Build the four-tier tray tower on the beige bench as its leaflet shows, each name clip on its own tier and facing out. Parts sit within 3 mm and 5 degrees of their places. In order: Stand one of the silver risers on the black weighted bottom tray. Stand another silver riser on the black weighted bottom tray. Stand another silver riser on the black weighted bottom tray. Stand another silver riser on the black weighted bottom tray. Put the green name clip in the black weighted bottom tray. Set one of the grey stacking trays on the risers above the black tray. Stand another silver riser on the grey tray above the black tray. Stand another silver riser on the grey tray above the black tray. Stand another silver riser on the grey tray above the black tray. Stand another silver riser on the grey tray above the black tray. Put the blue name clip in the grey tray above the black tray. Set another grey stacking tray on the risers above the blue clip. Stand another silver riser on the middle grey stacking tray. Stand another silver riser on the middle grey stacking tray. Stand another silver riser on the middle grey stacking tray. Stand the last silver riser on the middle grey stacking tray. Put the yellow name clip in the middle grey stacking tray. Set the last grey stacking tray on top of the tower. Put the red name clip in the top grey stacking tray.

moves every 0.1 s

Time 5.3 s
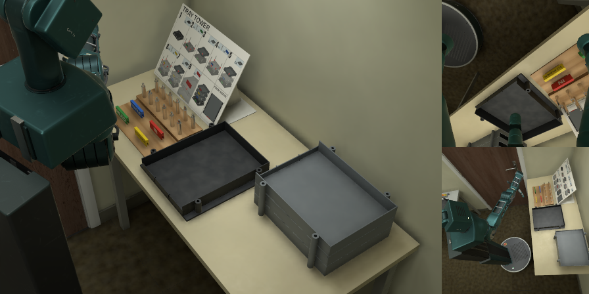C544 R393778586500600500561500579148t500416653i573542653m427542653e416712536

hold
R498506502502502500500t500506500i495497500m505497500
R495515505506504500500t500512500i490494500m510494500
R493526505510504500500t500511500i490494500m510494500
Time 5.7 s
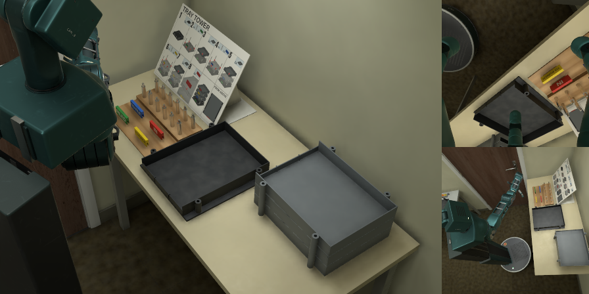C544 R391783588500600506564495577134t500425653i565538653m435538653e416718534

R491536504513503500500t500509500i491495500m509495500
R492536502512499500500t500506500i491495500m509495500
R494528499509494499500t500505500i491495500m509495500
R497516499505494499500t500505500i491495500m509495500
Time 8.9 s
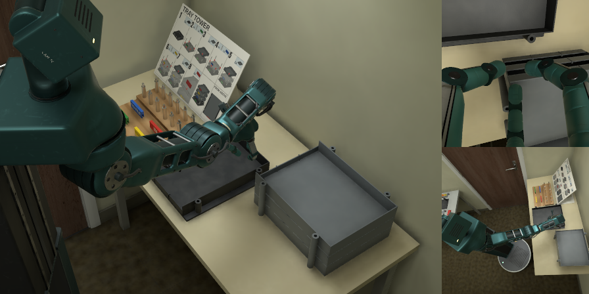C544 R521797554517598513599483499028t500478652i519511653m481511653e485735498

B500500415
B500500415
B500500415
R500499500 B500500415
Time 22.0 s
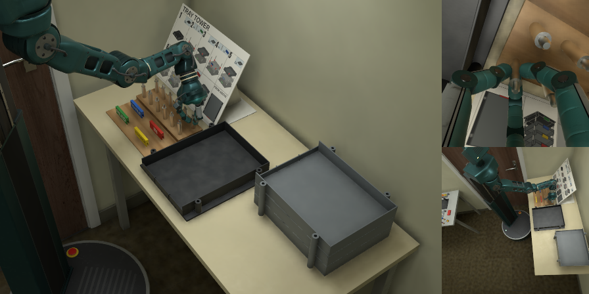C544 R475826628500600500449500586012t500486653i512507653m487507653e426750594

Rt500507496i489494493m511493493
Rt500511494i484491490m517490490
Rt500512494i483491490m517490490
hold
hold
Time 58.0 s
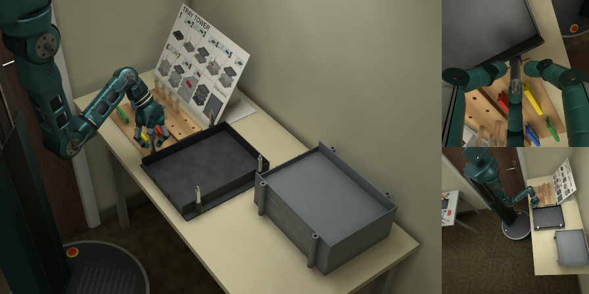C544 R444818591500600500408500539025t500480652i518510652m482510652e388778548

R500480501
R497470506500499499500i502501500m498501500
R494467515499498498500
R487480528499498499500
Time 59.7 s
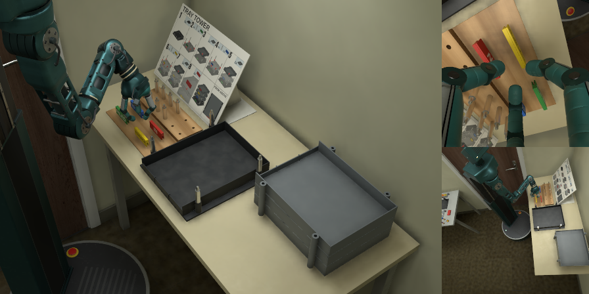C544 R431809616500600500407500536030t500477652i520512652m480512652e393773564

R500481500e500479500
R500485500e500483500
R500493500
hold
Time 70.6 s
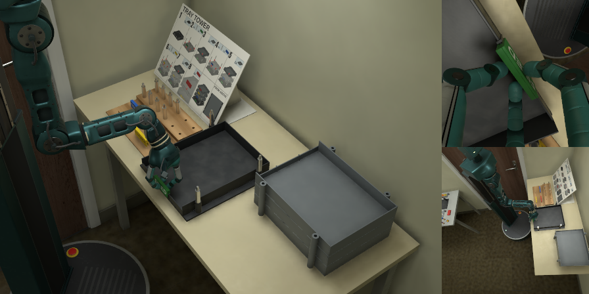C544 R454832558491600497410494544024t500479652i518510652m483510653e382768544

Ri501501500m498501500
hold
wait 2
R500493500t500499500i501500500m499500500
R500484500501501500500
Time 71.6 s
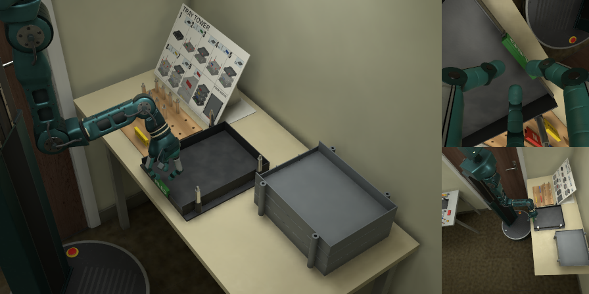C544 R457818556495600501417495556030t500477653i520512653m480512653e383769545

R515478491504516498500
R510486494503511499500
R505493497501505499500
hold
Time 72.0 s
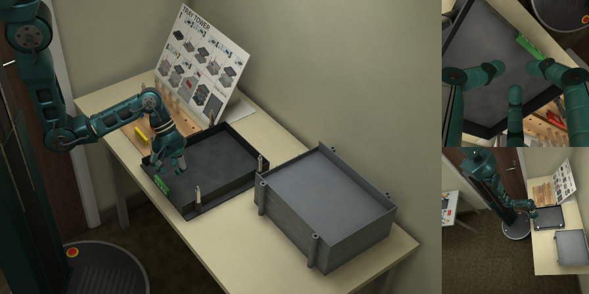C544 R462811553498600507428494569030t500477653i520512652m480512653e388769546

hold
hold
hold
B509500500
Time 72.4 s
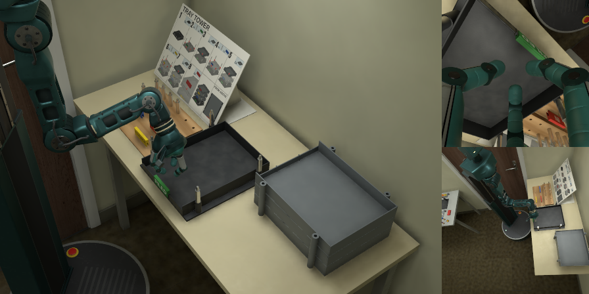C544 R462811553498600507428494569030t500477653i520512652m480512653e388769546

B523500500
B538500500
B548500500
B554500500
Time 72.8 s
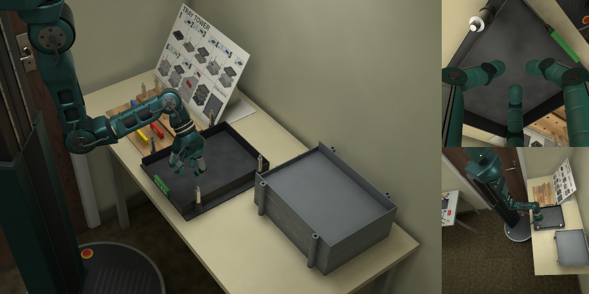C544 R479811552498600506428494569030t500477653i520512652m480512653e403769544

B555500500
B551500500
R497499500 B540500500
B526500500
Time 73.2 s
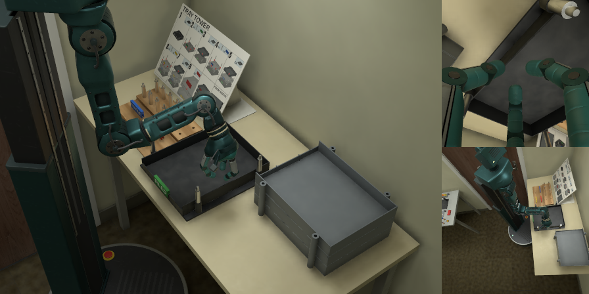C544 R500812549498600507428494569030t500477653i520512652m480512653e424769542

B511500500
hold
R496498500
hold
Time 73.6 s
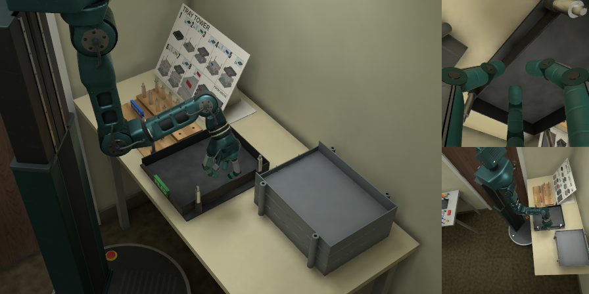C544 R500811549498600506428494569030t500477653i520512652m480512653e427769542

hold
hold
hold
hold
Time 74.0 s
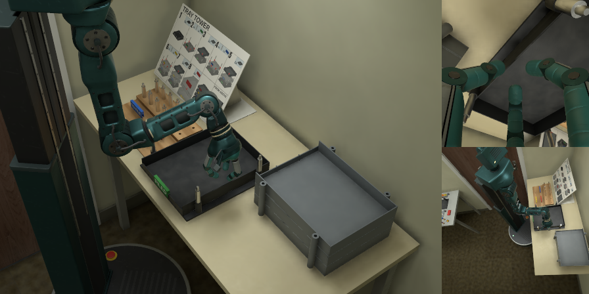C544 R501811549498600507428494569030t500477653i520512652m480512653e427769542

hold
hold
hold
B494500500
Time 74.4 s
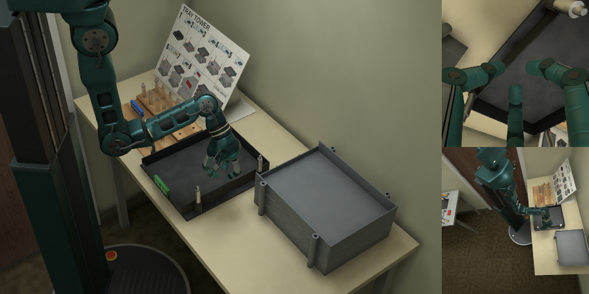C544 R501811549498600506428494569030t500477653i520512652m480512653e427769542

B486500500
B484500500
hold
hold
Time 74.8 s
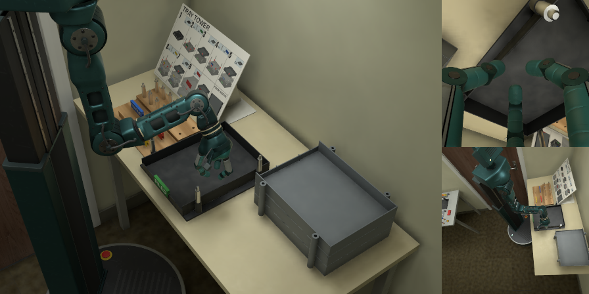C544 R494811550499600506428495569030t500477653i520512652m480512653e422769542

hold
R506502498500501501500
R508497494501507500500
R512492487502514499500
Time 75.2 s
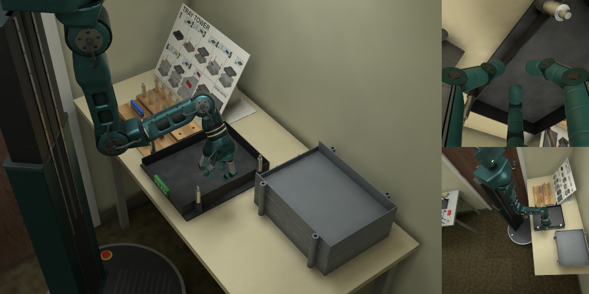C544 R499810548499600508433493574030t500477653i520512652m480512653e424768543

R521488479503522499500
R531485472504529500500
R538485468505532500500
R540485467506534500500
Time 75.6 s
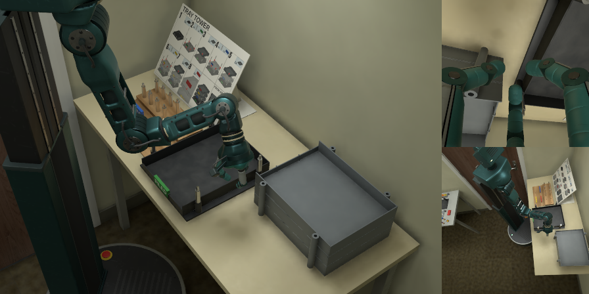C544 R512804536504599515471487595030t500477653i520512653m480512653e439766543

R540486468506534500500
R540487469506534499500
R540491471507534499500
R541495473507534500500
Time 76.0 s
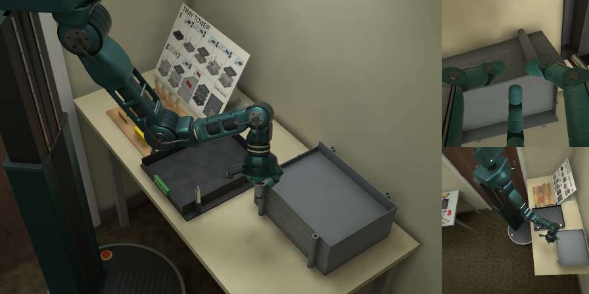C544 R530800523514597521522477595030t500477653i520512652m480512653e461758537

R540498475507534500500
R537499478507534500500
R530501484507533500500
R522503489506530501500
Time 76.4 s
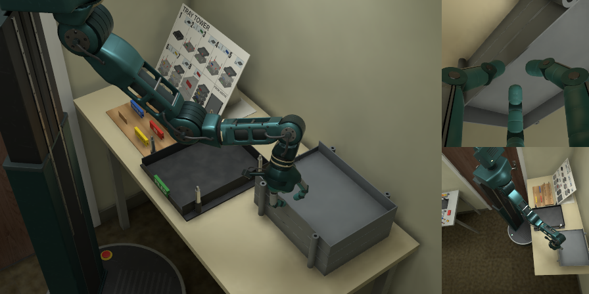C544 R546800514524595522565468569030t500477653i520512652m480512653e478745529

R515503493504524501500
R509502496502516501500
R505502498501508500500
hold
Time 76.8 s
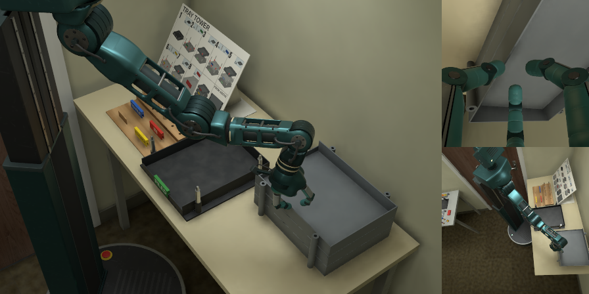C544 R550801512527594519578467553030t500477653i520512652m480512653e484738526

hold
hold
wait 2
R496508501
R493517502
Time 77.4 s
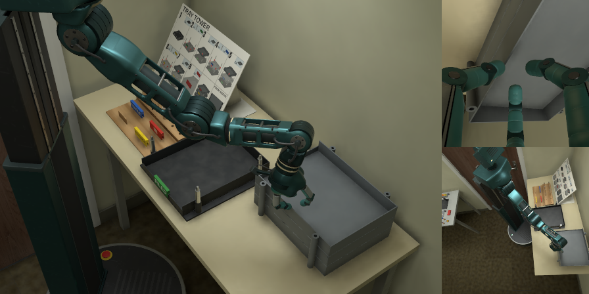C544 R549802513527594519578467553030t500477653i520512652m480512653e483739526

R494524501
R497526500
R499524499
R500520499
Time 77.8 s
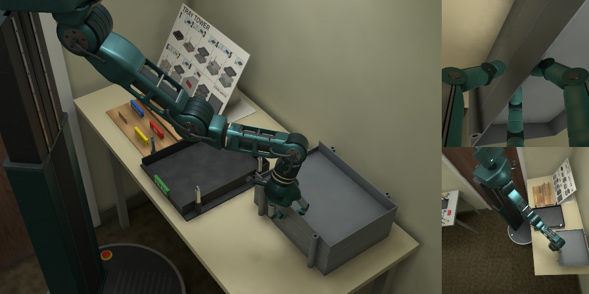C544 R547813513527594519578466553030t500477653i520512652m480512653e482740526

R500511499
hold
hold
R499500500
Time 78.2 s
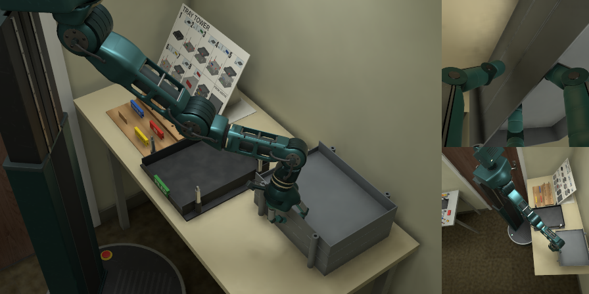C544 R547816513528594519578466553030t500477653i520512652m480512653e483739526

hold
hold
Rt500506500i496497500m505497500
hold
Rt500506500i496497500m505497500
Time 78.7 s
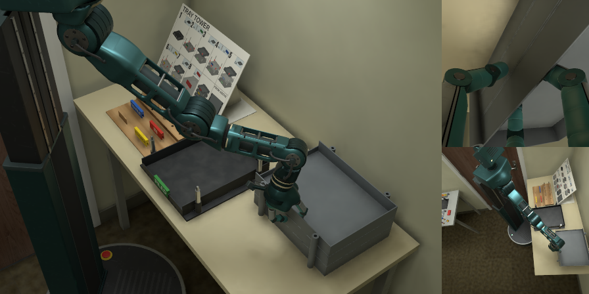C544 R547816513528594519578466553022t500482653i517510653m483510653e483739526

Rt500506500i495497500m505497500
Rt500505500i495497500m506497500
Rt500506499i494497499m506497499
Rt500506500i494496499m507496499
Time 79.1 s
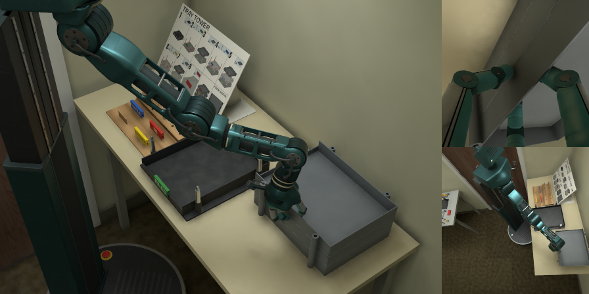C544 R548815513528594519578466553011t500489652i514508653m487508654e483739526

Rt500505500i494496499m507496499
Rt500499500i494496499m507496499
Ri493496499m508495498
Ri492496498
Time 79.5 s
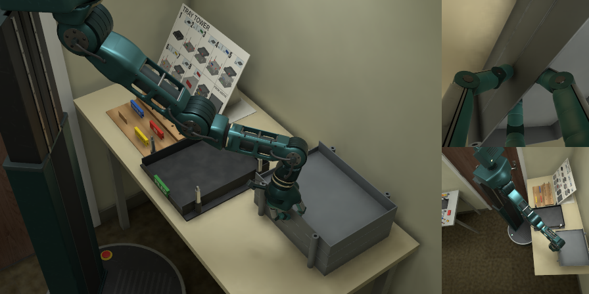C544 R548815513528594519578466553007t500488653i511506654m490506654e483739526

Rt500502499i496498498m505497498
Rt500515493i483490488m518490488
Rt500526484i471483475m530483474
Rt500533477i464479464m537479463
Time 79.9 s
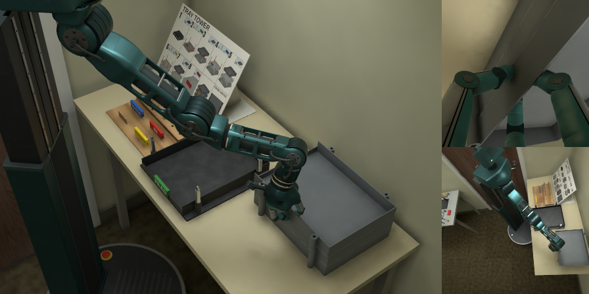C544 R547815512527594519578467553000t500489652i506504651m494503652e483739526

hold
Ri466480466
hold
hold
R500498501501500498500
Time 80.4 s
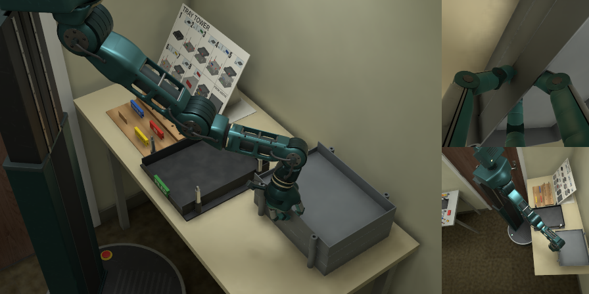C544 R547815512527594519578467553000t500489652i506503651m495503652e483739526

R501494501502500497500
R503485501503500496500
R503477501503500495500
R502477500
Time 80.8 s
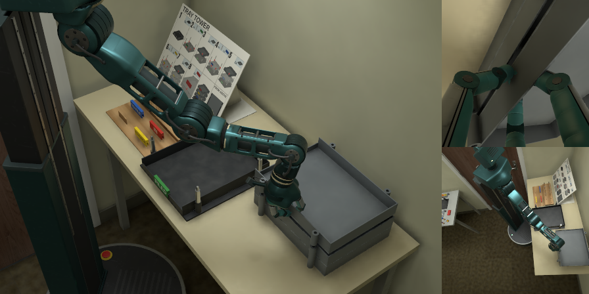C544 R548810513530593521577463552000t500489652i506503651m495503652e480742527

R500480500
R500487500
hold
hold
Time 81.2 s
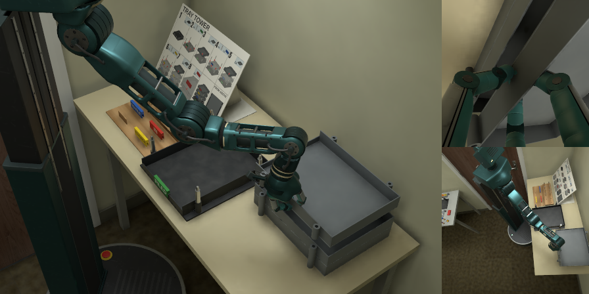C544 R548806513530593521577463552000t500489652i506503651m495503652e480742527

hold
R499495499501498498500
R496493498501494498500
R493491498501490498500
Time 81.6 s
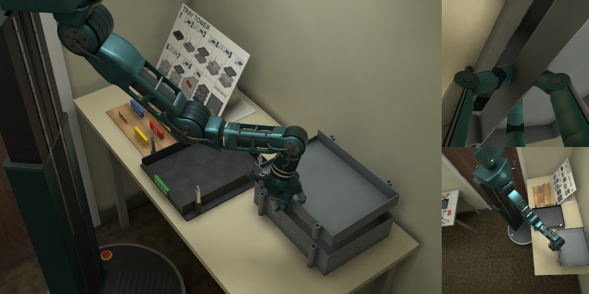C544 R547804513529593522575463555000t500489652i506503651m495503652e479743526

R491491499501489499500
R491492500501491499500
R493494500501493499500
R496496500501496499500
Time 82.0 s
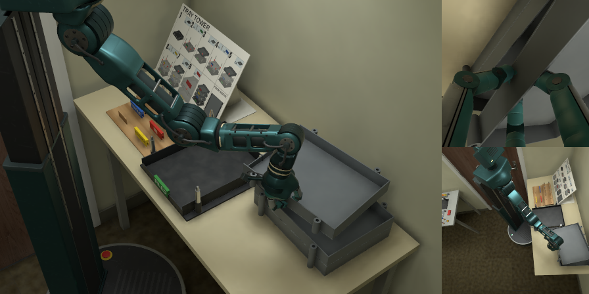C544 R544802513525593526567464566000t500489652i506503651m495503652e477745527

hold
R500499500
hold
B498500500
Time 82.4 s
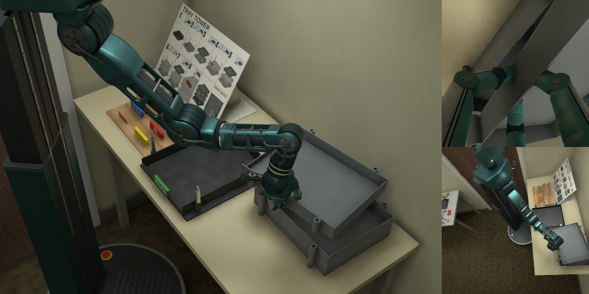C544 R544802513524594526566465566000t500489652i506503651m495503652e477745527

R500498500502500498500 B490500500
B476500500
R496496500 B462500500
B452500500
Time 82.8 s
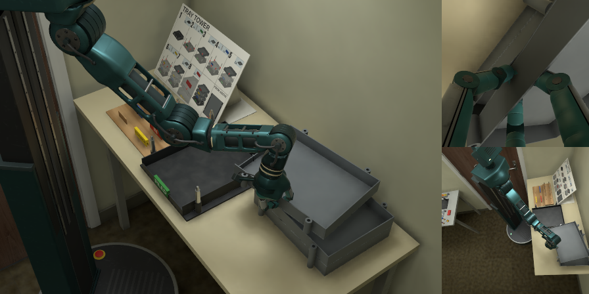C544 R535803514524594526566465566000t500489652i506503651m495503652e468745527

B450500500
B454500500
B466500500
R505502499502500498500 B482500500
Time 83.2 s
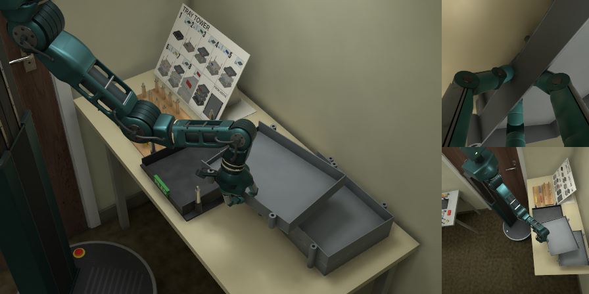C544 R513801516525593526566464566000t500489652i506503651m495503652e448745529

R506502499
hold
hold
hold
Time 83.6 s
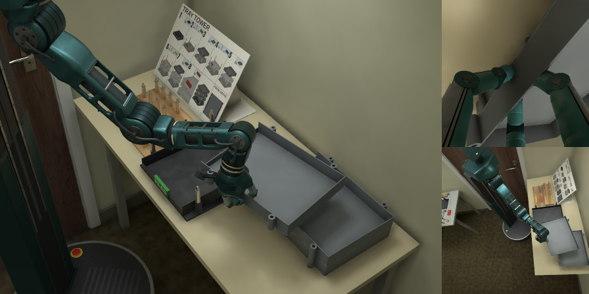C544 R514802516525593526566464566000t500489652i506503651m495503652e447745530

hold
R497496501501497498500
R499498503502493498500
R499499505502488498500
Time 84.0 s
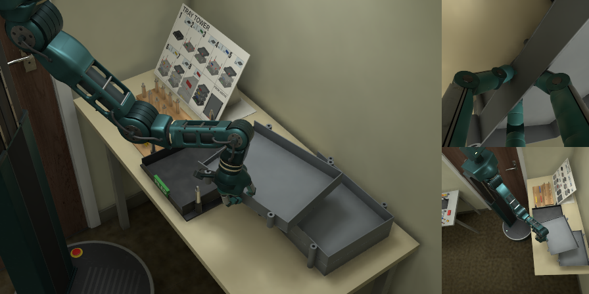C544 R513801516524593528562463569000t500489652i506503651m495503652e447745530

R498498507501485498500
R497497509501484498500
R497497509501483498500
R496497510502482498500
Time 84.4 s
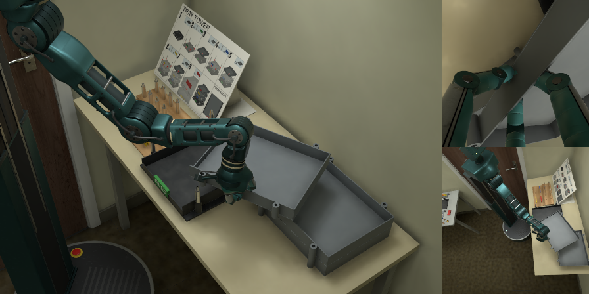C544 R512801520517593532543464582000t500489652i506503651m495503652e446746532

R497498511502482498500
R498498513502483498500
R498498514501483499500
R497497515502483499500
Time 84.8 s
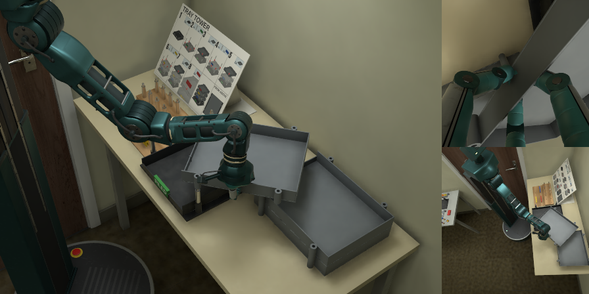C544 R511801526508593535519464591000t500489652i506503651m495503652e445748534

R496497516502483499500
R496498517502482499500
R496498518502482499500
R497498519503483499500
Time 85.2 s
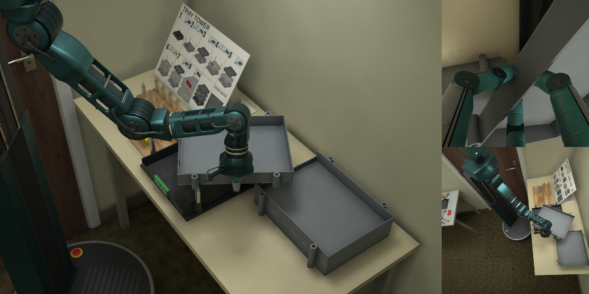C544 R509801533498593536494464593000t500489652i506503651m495503652e444749538

R496497520503483500500
R496497521502483500500
R496498521502483500500
R495498522503482500500
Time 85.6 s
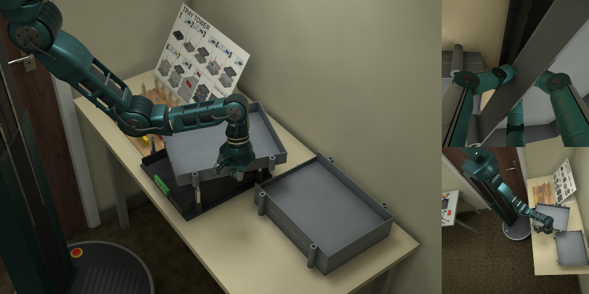C544 R507801543489593534470464588000t500489652i506503651m495503652e443750542

R494497523503482500500
R495497523502483500500
R495498521502485501500
R496498517502489501500
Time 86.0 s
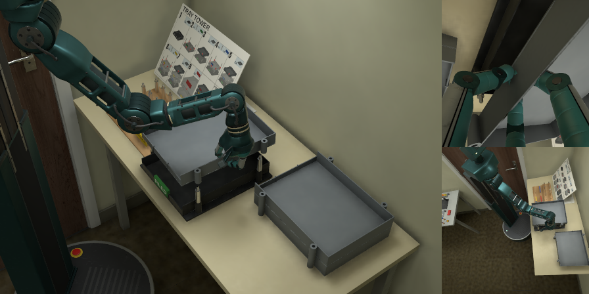C544 R505800552481593530448464577000t500489652i506503651m495503652e442751547

R497498511503493501500
R498498505503496501500
hold
R499498500502500502500
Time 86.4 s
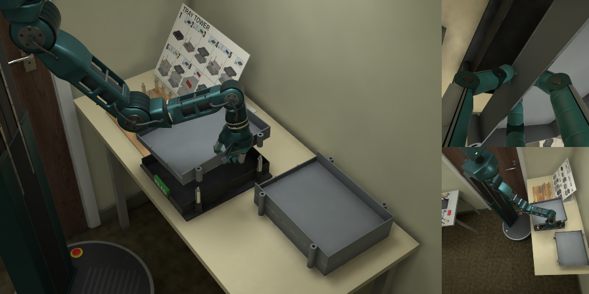C544 R504800556479593529442464573000t500489652i506503651m495503652e441752548

hold
hold
R500502499501502501500
R500506498501503501500
